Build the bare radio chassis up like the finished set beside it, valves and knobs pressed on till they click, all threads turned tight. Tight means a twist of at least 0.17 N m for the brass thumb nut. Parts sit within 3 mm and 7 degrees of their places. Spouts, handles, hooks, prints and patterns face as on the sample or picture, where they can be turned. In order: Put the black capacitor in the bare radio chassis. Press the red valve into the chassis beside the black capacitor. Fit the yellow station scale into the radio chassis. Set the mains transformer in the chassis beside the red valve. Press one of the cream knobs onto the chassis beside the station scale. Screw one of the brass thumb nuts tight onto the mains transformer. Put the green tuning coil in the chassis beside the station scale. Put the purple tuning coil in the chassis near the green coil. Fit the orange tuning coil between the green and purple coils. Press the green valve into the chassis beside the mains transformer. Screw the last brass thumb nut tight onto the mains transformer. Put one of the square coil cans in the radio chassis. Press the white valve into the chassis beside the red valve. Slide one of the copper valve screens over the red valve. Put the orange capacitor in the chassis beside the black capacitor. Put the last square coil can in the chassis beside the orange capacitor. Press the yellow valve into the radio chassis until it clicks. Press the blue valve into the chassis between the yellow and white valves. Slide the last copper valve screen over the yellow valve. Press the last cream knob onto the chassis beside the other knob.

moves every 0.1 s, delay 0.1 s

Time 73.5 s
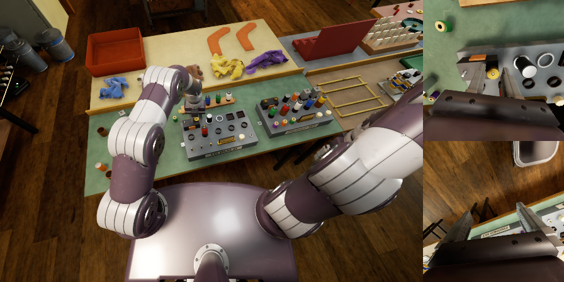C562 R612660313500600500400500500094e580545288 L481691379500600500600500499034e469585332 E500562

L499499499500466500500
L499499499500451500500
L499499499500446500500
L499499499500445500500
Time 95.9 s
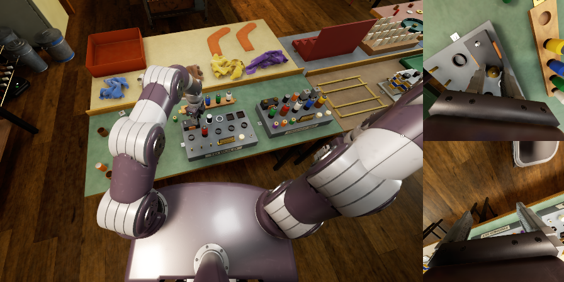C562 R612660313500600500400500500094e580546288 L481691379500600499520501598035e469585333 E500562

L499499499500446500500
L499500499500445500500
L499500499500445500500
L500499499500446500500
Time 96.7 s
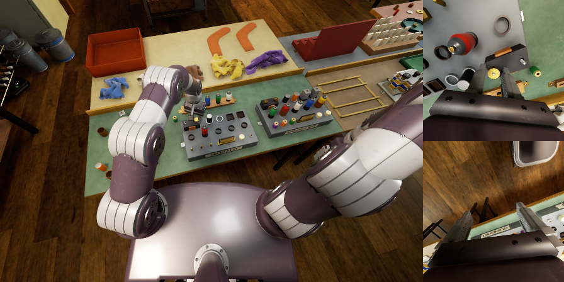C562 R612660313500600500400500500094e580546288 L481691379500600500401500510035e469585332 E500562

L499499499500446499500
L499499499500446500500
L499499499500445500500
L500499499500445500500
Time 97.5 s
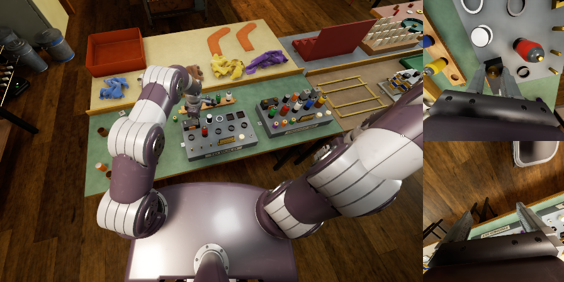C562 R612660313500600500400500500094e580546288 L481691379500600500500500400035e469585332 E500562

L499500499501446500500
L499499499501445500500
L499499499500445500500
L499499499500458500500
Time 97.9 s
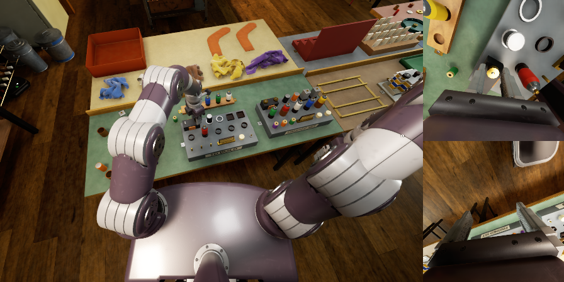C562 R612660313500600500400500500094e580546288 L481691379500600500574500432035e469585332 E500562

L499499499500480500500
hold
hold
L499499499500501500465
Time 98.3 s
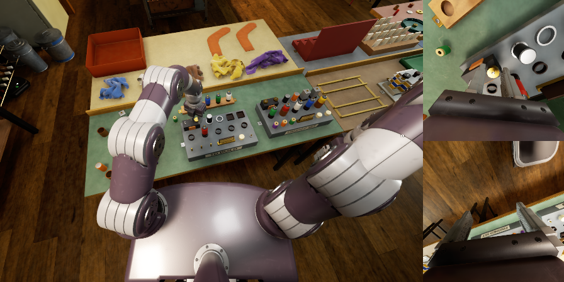C562 R612660313500600500400500500094e580546288 L481691379500600500590500456035e469585332 E500562

hold
L500499499
hold
L500499499501511500500
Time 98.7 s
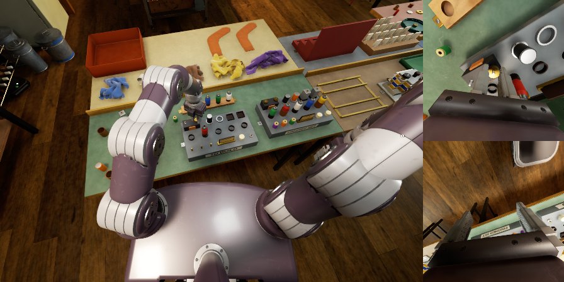C562 R612660313500600500400500500094e580546288 L481691379500600500589500455023e469585332 E500562

L500499499500531500500
L500499499500546500500
L500499499500551499500
L500499498500551499500
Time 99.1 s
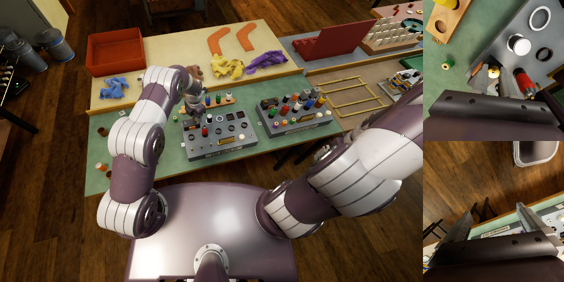C562 R612660313500600500400500500094e580546288 L481691379500600501558501419024e469585332 E500562

L500499498500549500500
L500500498500550500500
L499500498499551500500
L499500498499550500500
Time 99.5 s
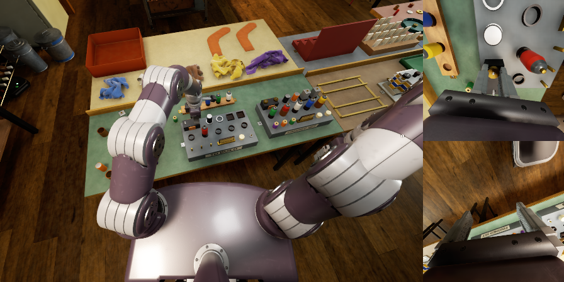C562 R612660313500600500400500500094e580546288 L481691379500600501487501401024e469585332 E500562

L499500499500549500500
L499499499500550500500
L499499499500550500500
L499499499500550500500
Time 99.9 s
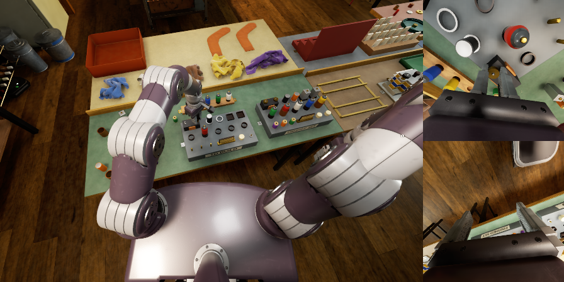C562 R612660313500600500400500500094e580546288 L481691379500600500423500436024e469585332 E500562

L499499499500550500500
L499499500500540500500
L499499500500520500500
L500499499500506500500
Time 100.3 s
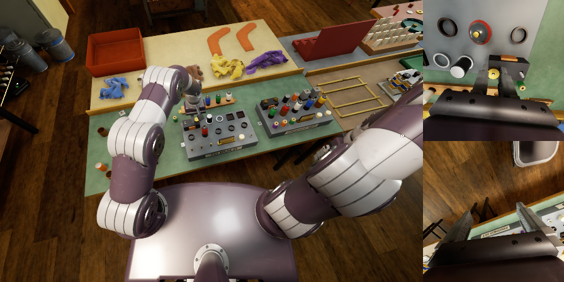C562 R612660313500600500400500500094e580546288 L481691379500600500400500491024e469585332 E500562

L500499499
hold
L500499499500501500512
hold
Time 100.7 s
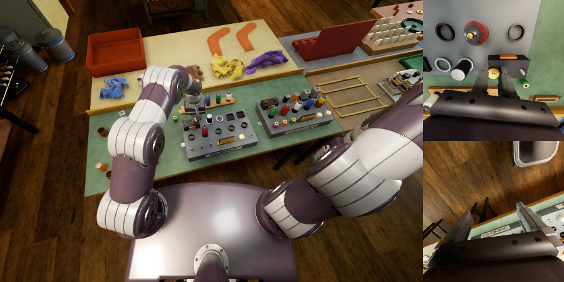C562 R612660313500600500400500500094e580546288 L481691379500600500400500493027e469585332 E500562

hold
hold
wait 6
L498499499
hold
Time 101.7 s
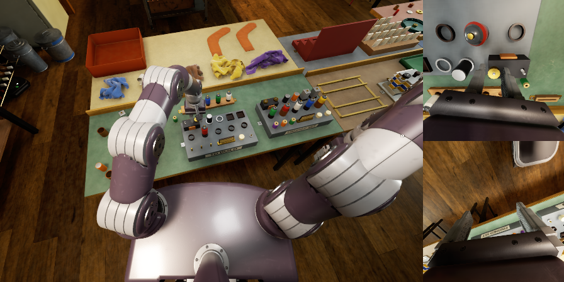C562 R612660313500600500400500500094e580546288 L481691379500600500400500494036e469585332 E500562

hold
hold
L498490499
L495481500500500500508
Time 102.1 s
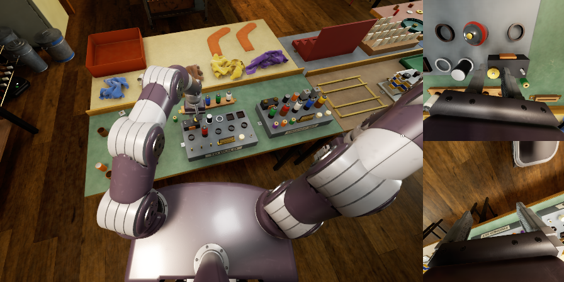C562 R612660313500600500400500500094e580546288 L481690379500600500400500494036e468584332 E500562

L489481504
L481488507500501500500
L471498512500502500500
L462508516500502500500
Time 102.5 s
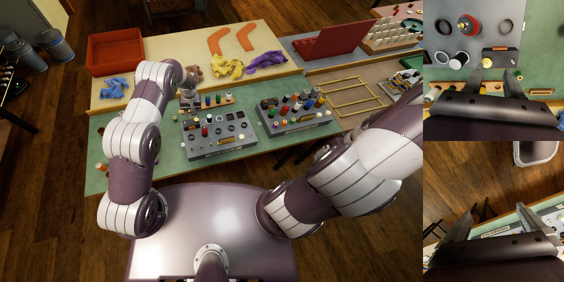C562 R612660313500600500400500500094e580546288 L473685383500600500400500495044e463582333 E500562

L458518517500502500500
L458524516501502500500
L462525514501502500500
L468523512
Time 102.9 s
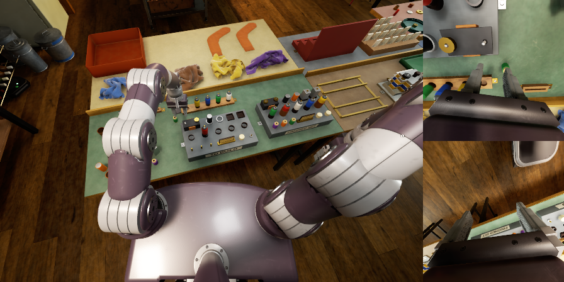C562 R612660313500600500400500500094e580546288 L456694390501600500400501499044e453593337 E500562

L477517509501501501500
L485512506
L492506503
L497501500
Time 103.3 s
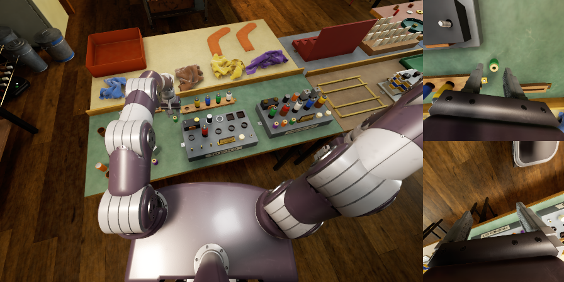C562 R612660312500600500400500500094e580546288 L449700394500600500400500499044e449600339 E500562

hold
hold
hold
hold
L500507501
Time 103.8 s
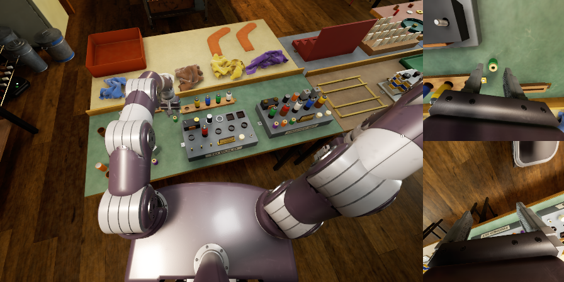C562 R612660313500600500400500500094e580546288 L448700394500600500400500499044e449600339 E500562

L500515502
L499520501
L499522500
L499518499
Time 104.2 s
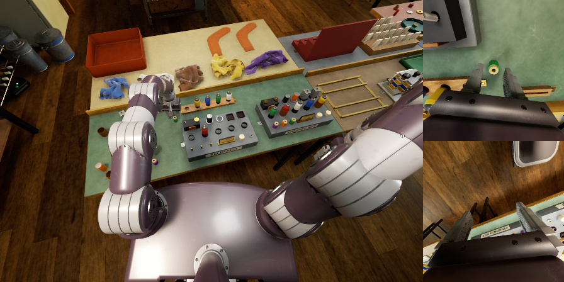C562 R612660313500600500400500500094e580546288 L449707395500600500400500499044e449609340 E500562

L500513499
L500506499
hold
hold
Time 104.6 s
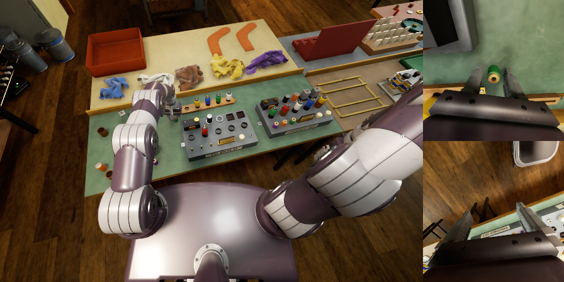C562 R612660313500600500400500500094e580546288 L449712395500600500400500499044e450612340 E500562

L499499499500500499460
L499499499500500499460
L499499499500500500477
hold
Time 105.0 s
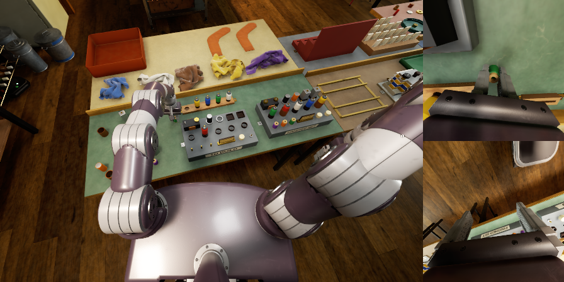C562 R612660313500600500400500500094e580546288 L449712395500600500400500499022e449612340 E500562

hold
hold
L501489498500501500500
L503477496500502500500
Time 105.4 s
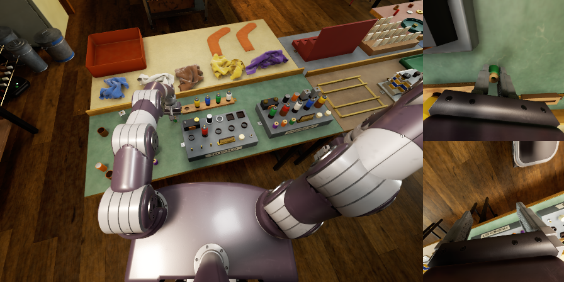C562 R612660312500600500400500500094e580546287 L449710394500600500400500500022e450611340 E500562

L508467491500504500500
L514460486499506500500
L520456481499509500500
L524457478499511500500
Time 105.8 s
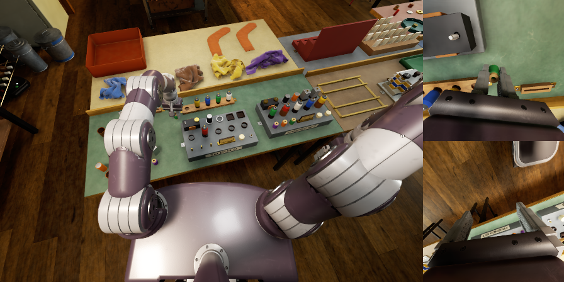C562 R612660312500600500400500500094e580546288 L455694389500600501400500509022e453592337 E500562

L527462474499512500500
L531468470499514499500
L535476466499516499500
L537482465499517500500
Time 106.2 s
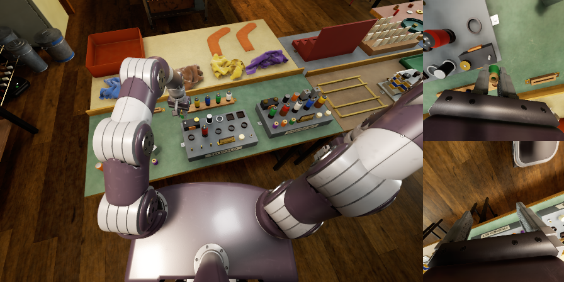C562 R612660313500600500400500500094e580546288 L468681377500600501405500530022e461574329 E500562

L538484464499517500500
L538485464499517500500
L534488468499515499500
L529493472499513499500
